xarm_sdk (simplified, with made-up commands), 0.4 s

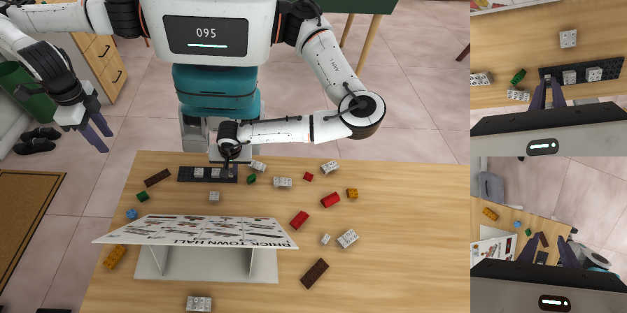R 319 -298 217, 0 0 -100, -99 -17 0, 48. L 286 70 35, -16 0 -99, 6 -100 -1, 14. Base. Camera 697 110 741, -56 -4 -83, -8 100 1
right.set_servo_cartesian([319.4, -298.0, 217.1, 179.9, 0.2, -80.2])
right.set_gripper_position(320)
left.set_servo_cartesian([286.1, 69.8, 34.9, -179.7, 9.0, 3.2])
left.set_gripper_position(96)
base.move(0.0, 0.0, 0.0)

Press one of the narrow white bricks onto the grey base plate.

left.set_servo_cartesian([285.5, 69.4, 32.5, -179.7, 9.0, 3.3])
left.set_gripper_position(3)
